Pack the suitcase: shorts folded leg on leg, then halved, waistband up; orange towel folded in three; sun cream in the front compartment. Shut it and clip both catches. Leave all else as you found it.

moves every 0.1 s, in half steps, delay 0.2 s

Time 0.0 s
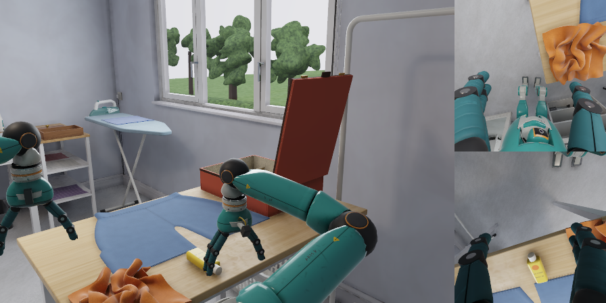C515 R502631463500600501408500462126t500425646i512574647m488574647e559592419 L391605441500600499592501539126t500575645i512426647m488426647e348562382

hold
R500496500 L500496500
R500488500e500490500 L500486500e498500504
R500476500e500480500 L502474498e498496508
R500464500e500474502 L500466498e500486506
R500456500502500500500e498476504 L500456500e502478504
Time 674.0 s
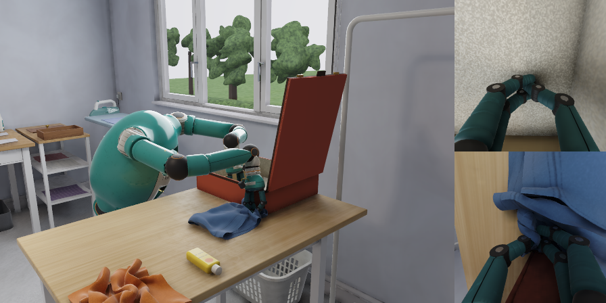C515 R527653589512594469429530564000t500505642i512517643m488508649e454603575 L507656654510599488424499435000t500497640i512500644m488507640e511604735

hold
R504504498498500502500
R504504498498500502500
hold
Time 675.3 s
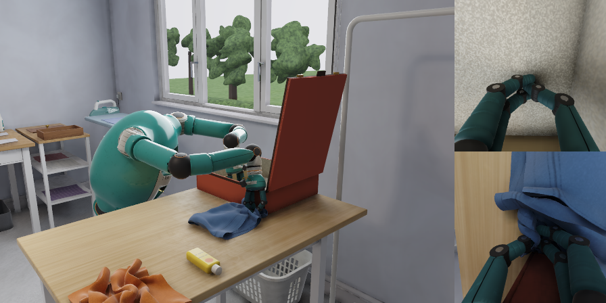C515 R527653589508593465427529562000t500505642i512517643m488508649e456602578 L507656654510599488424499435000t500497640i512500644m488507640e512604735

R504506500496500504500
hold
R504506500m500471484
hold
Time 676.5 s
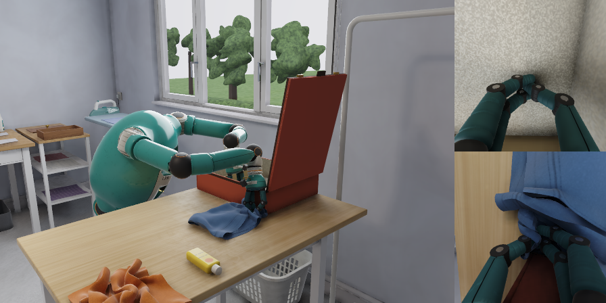C515 R527653589506593464427529562000t500506641i512518644m488508649e457602578 L507656654510599488424499435000t500497640i512500644m488507640e512604735

R496502494494502508500
hold
hold
hold
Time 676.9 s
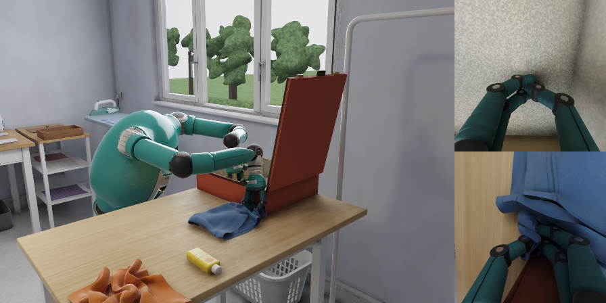C515 R526653588502592461426528562000t500506641i512518644m488507649e458602579 L507656654509599488424499435000t500497640i512500644m488507640e512604735

hold
R500502494496502502500
R498500494496502504500
R496500492494502506500
R496500492494502506500
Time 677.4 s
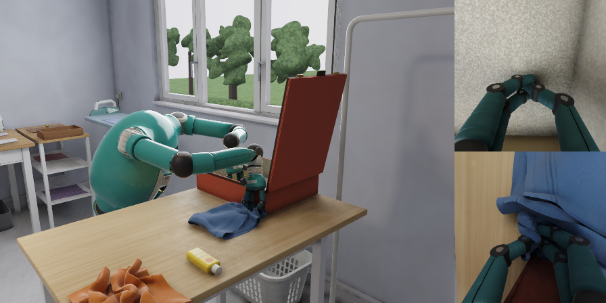C515 R525652588501592460427528562000t500506641i512518644m488507649e458602579 L507656654509599488424499435000t500497640i512500644m488507640e511604735

hold
hold
hold
R498502492496502504500
R496500490494502506500e502490502
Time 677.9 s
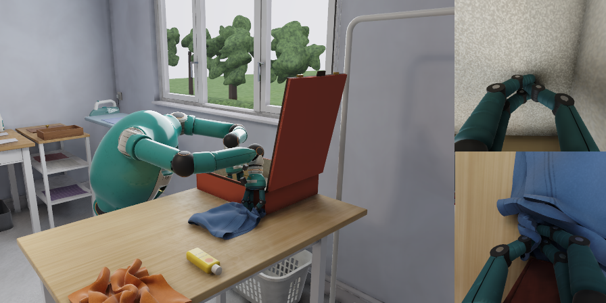C515 R525652588499591459426527562000t500506641i512518644m488507649e458601580 L507656654509599488424499435000t500497640i512500644m488507640e512604735

R496500490494502506500e506484504
R496500490494504506500e502482502
hold
hold
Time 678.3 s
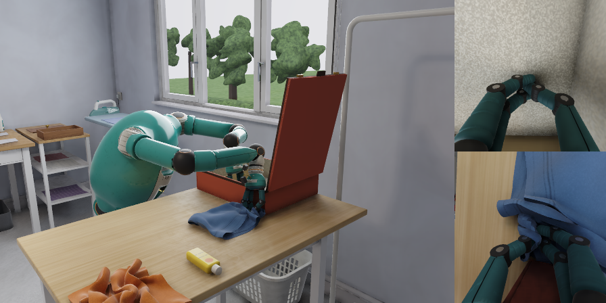C515 R524652588496590457426526562000t500506641i512518644m488507649e460599581 L506656654509599488424499435000t500497640i512500644m488507640e511604735

R498502490
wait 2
R496502490494502504500
R496500488492502506500e504490504
R496500488492504506500e506486506
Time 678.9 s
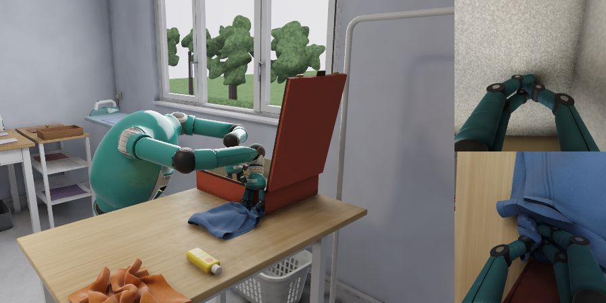C515 R524652588495590456426526562000t500506641i512518644m488507649e460598581 L506656654509599488424499435000t500497640i512500644m488507640e511604735

R494500488492504506500e506486506
hold
hold
hold
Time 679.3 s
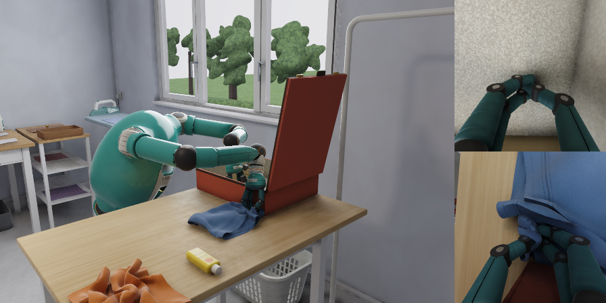C515 R523651587493589455426526562000t500506641i512518644m488507649e461596582 L506656654509599488424499435000t500497640i512500644m488507640e511604735

R496500488494504506500
R494500488492504506500e506490506
R494500488490504506500e508484508
R494500486490504508500e508488510
Re506494508
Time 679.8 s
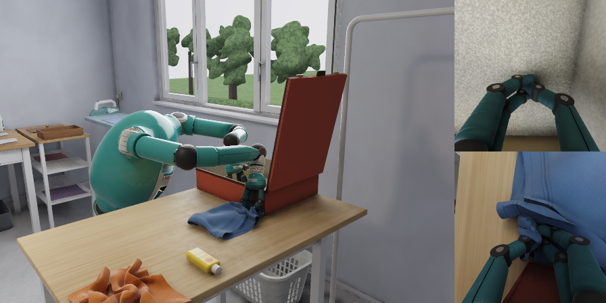C515 R523651587491588454426525563000t500506641i512518644m488507649e461594582 L506656654509599488424499435000t500497640i512500644m488507640e512604735

hold
hold
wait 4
R496500488492504506500
R494500488490504508500e508490510
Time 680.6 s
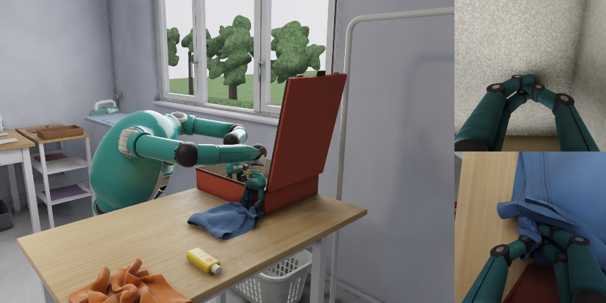C515 R522651587489588453426525563000t500506641i512518644m488507649e462593583 L506656654509599488424499435000t500497640i512500644m488507640e511604735

R494500488488504508500e512486514
R494500488490504508500e506490510
Re508492510
hold
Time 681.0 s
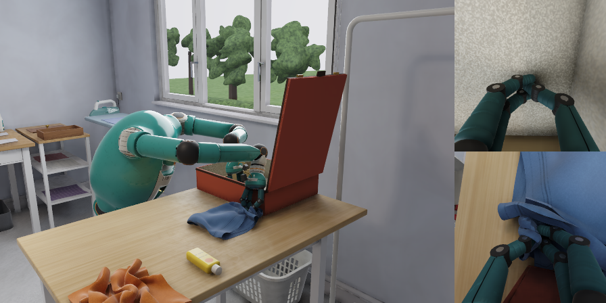C515 R521650587486586451426524563000t500506641i512518644m488507649e463591584 L506656654509599488424499435000t500497640i512500644m488507640e511604735

R498502490492502504500
hold
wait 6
R496500488490504506500
R494500488488504508500
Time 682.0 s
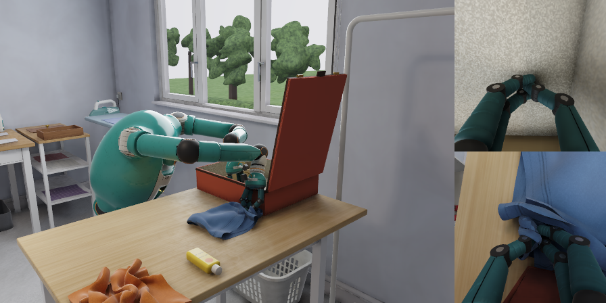C515 R521650587486586451426524563000t500506641i512518644m488508649e463590585 L506656654509599488424499435000t500497640i512500644m488507640e511604735

R494500488488504508500e510490514
R494500490490504508500e510488514
Re508496510
hold
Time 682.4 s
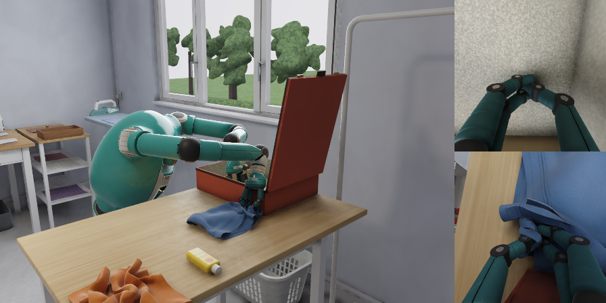C515 R521650586483584449426524563000t500506641i512518644m488508649e464589586 L506656654509599488424499435000t500497640i512500644m488507640e511604735

hold
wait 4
R498502492492502504500
R496500490490504506500e508492512
R494500490490504508500e508486514
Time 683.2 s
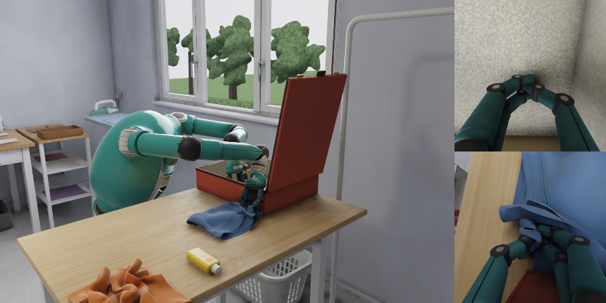C515 R520650586482583448426524563000t500506641i512519644m488507649e465588587 L506656654509599488424499435000t500497640i512500644m488507640e511604735

R496500492492502508500e508488514
R496502492494502506500
Ri500491496
R498502492
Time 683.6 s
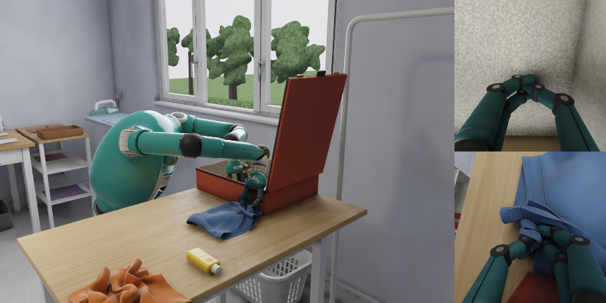C515 R520649586479582446426523564000t500506641i512519644m488507649e466586589 L506656654509599488424499435000t500497640i512500644m488507640e511604735

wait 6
R496502490
R494502488496502502500
R492502486498502502500
R492502486498502502500
R492502486
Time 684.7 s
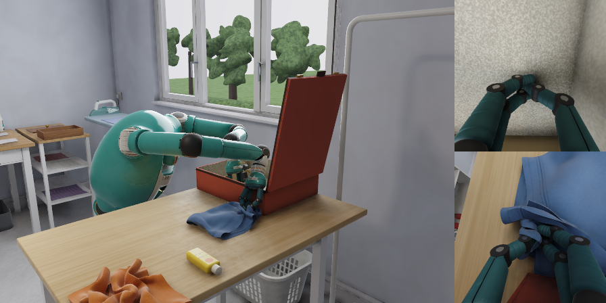C515 R519649585480582446427524564000t500506641i512519644m488507649e465586588 L506656654509599488424499435000t500497640i512500644m488507640e511604735

hold
hold
hold
R494502486498500502500
R492502484500500500500
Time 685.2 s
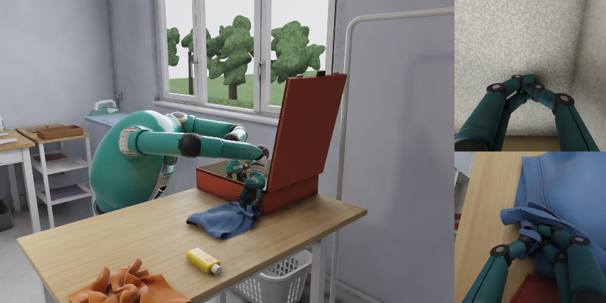C515 R519649585480582446427524564000t500506641i512519644m488507649e465586587 L506656654509599488424499435000t500497640i512500644m488507640e511604735

R489502482
R487502480500502500500
hold
hold
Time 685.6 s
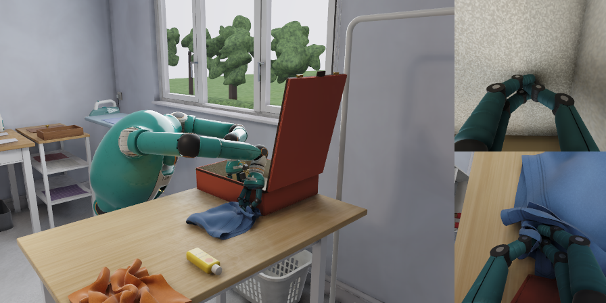C515 R518649584481583448428525565000t500506641i512519644m488507649e463585585 L506656654509599488424499435000t500497640i512500644m488507640e511604735

hold
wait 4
R494502488
R492502486500500502500
R492504484502500500500
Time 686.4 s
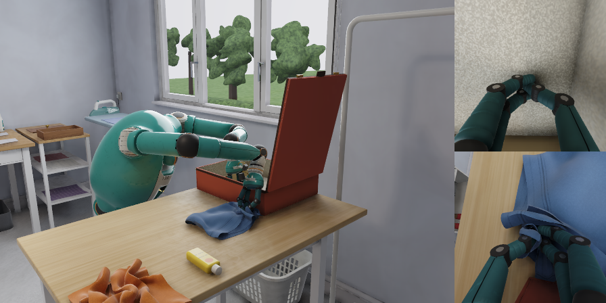C515 R518649584481583448428525565000t500506641i512519644m488507649e463585585 L506656654509599488424499435000t500497640i512500644m488507640e511604735

R492504484
R492502486
hold
hold
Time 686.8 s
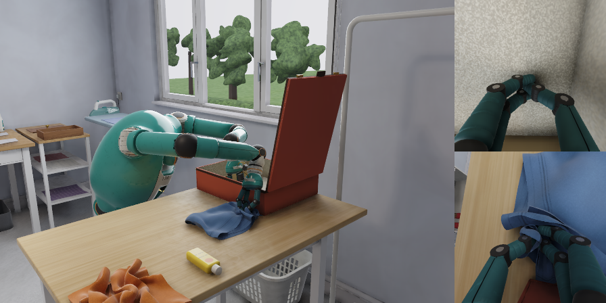C515 R517649583482584449428524565000t500506641i512520644m488507649e461585583 L506656654509599488424499435000t500497640i512500644m488507640e511604735

hold
hold
hold
R500504494500500500500
R498504492502500498500
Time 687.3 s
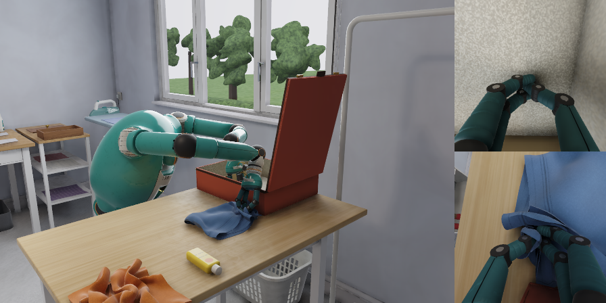C515 R516649582482584449428524565000t500506641i512518644m488507649e461585582 L506656654509599488424499435000t500497640i512500644m488507640e511604735

R496502490502500498500
R496502490502500498500
hold
hold
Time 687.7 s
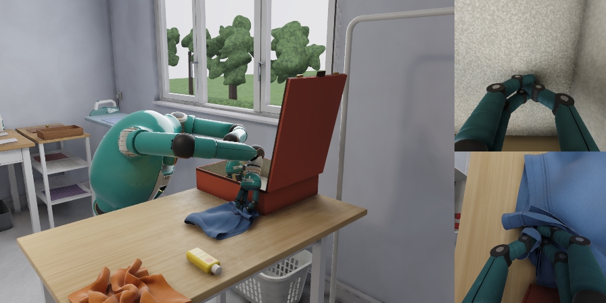C515 R515649581484585450429525566000t500506641i512518644m488507649e459584581 L506656654509599488424499435000t500497640i512500644m488507640e511604735

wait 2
R498504494500500500500
R496504492502500498500
R496504490
R496504490502500500500
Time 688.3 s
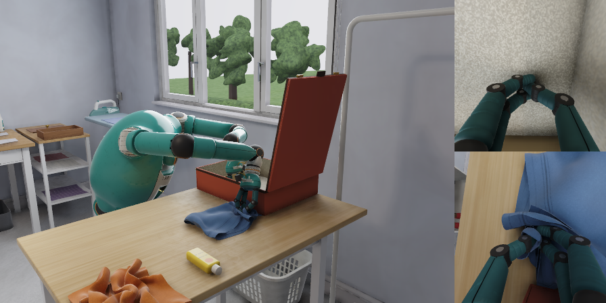C515 R515649580484585450429525566000t500506641i512518644m488507649e458584579 L506656654509599488424499435000t500497640i512500644m488507640e511604735

hold
R500502494500500500500
hold
hold
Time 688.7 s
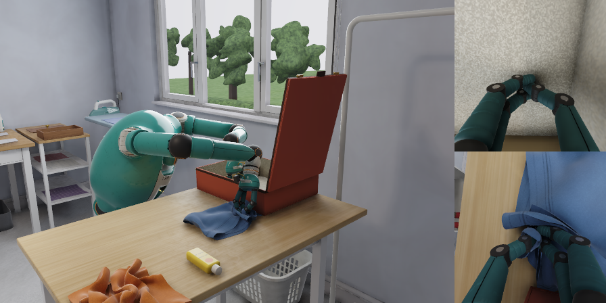C515 R514649580485586452429525566000t500506641i512518644m488507649e457584578 L506656654509599488424499435000t500497640i512500644m488507640e511604735

R502504496504498498500 L508522508
R502504496510496494500 L512506508
R500502496516496488500 L518480503
R500502498520494485500 L518454495504500500500t500485491i500514493m500505498
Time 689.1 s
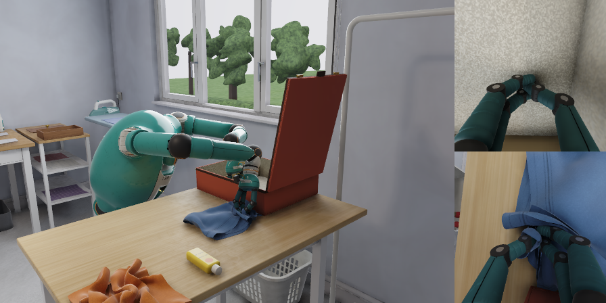C515 R515650579487587453429525566000t500506641i512518644m488507649e455584577 L507656655509599489424499435000t500497641i512500644m488507640e512604735

R498502500522494483500i500492497 L514438490502500500500t500491495i500509495m500501500
R498502498524496485500 L512436486t500493496i500508496m500499501
R500502498522500487500 L513432478t500494497i500507497m500499501
R502504500520502489500 L513432474t500493496i500508496m500500501
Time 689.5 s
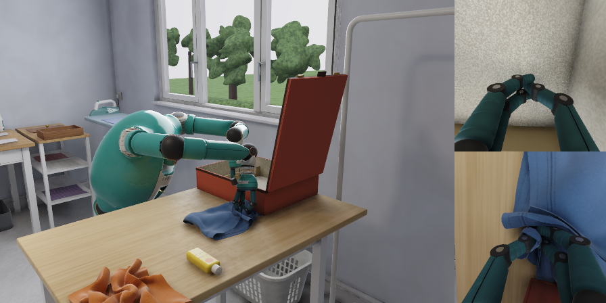C515 R515650579499594466429523567000t500506641i512518644m488507649e447583570 L510646654509599491424500435000t500498642i512499645m488506641e512597733

L507456482t500494497i500507496m500499501
R500502500504500498500 Lt500496498i500507497
Lt500498499i500505498m500497502
Lt500501500i500502499m500494503
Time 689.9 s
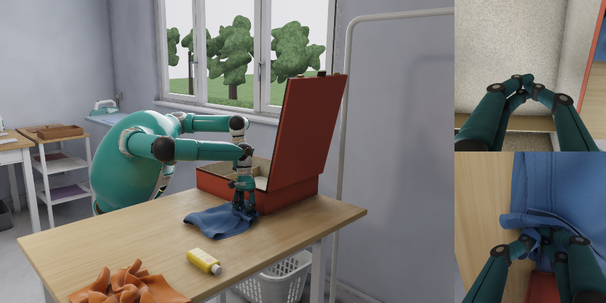C515 R515650579504597477431519569000t500506641i512518644m488507649e444584567 L512635649509599491424501435000t500498642i512498646m488506641e511591728

Lt500504501i500500499m500492504
Lt500506502i500498500m500490505
hold
Lt500505502
L500502500
hold
Lt500506502
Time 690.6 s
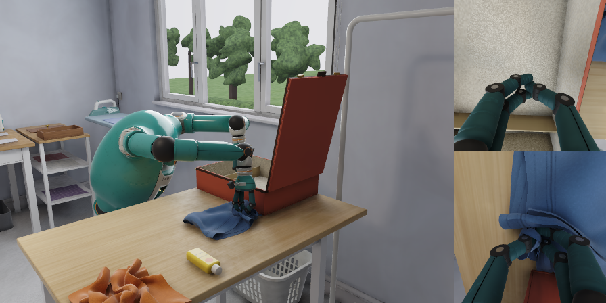C515 R515650579504597477431519570000t500506641i512518644m488507649e444584567 L512635649509599491424501435000t500500642i512496646m488505642e511591728

Lm500490505
Lt500506501i500499501
Lm500489505
R500502500502502500500 L500492496t500508502i500496501m500486505
R500502500504502498500 L502478488t500518503i500486502m500476507
R498502500508502496500 L501464476t500528503i500476502m500470507
R498502500512502496500 L499452462t500531503i500480501m500463507
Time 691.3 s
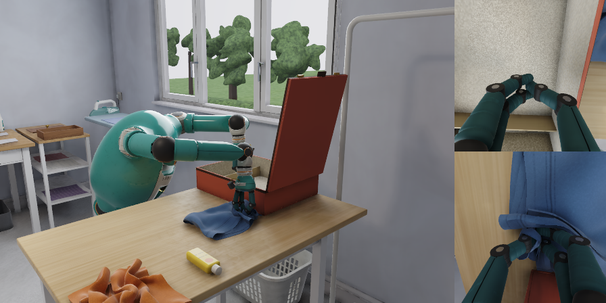C515 R515650580505598478432519570000t500506641i512518644m488507649e443584567 L513633648509599491424501434000t500503641i512493647m488506640e511590727

R498502500514502496500 L499456454498500500500i500484500
R500502502514504494500 L501468452t500508500
R500502500516504494500 L503484450t500501501i500496500m500496500
R500502500518502493500 L500496444
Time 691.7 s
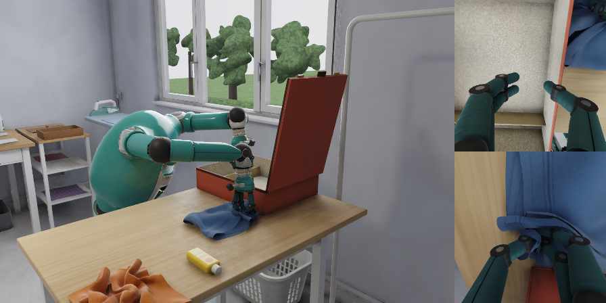C515 R515651580509599489434514574000t500506641i512518643m488507649e440584565 L513624638508599490424500435045t500532644i512471648m488470647e507584717

R500502498516502494500 L500506444i500501499m500501499
R500502498514502494500 L502512448t500499500m500501500
R500502500512500494500 L503516458t500499500m500501500
R500502500510500496500 L501516470t500498500m500501500
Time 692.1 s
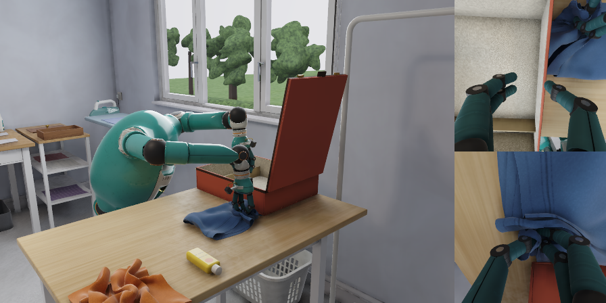C515 R515651580513599500436508576000t500506641i512517643m488507649e436585563 L513625626508599491424500435043t500531645i512471647m488470647e501583706

R500502500506500498500 L499510480
hold
L500502498
Li500501500m500501500
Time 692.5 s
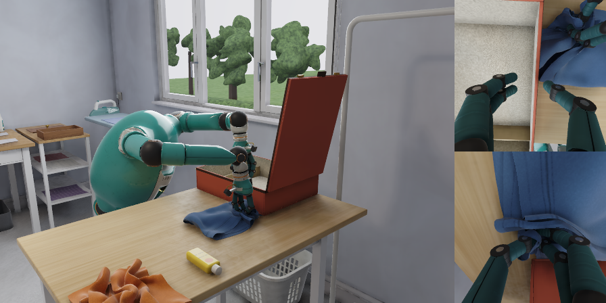C515 R515651580515599504436507576000t500506641i512517643m488507649e435586562 L513627622508599490424500435041t500530645i512471647m488471647e498583701

hold
L498504498t500496500i500505500m500505500
L496510496i500505500m500505500
L492520494498500498500t500495500m500505500
